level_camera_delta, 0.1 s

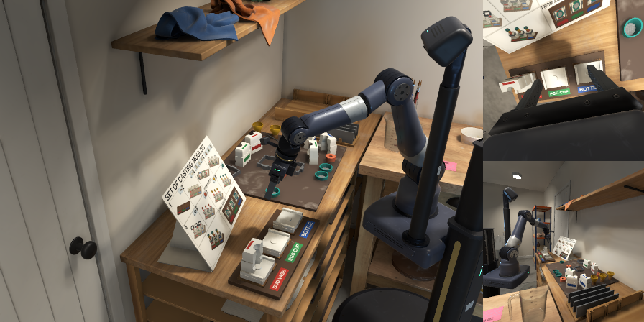R 96 840 1284, -27 96 9, 34 1 94, 92. Base. Camera 1050, 0 50 87, 100 1 0

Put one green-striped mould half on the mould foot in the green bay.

R524506558500496496500
